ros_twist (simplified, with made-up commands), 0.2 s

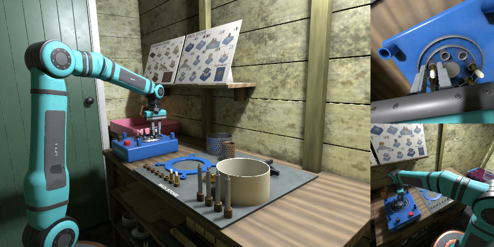R 623 255 110, 0 3 -100, -98 17 0, 22. Camera 25 -885 391, 56 81 -18, 82 -58 -4

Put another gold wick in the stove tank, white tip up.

twist: {linear: {x: -0.002, y: 0.000, z: 0.065}, angular: {x: 0.00, y: 0.00, z: 0.00}}
gripper: {position: 0.022}
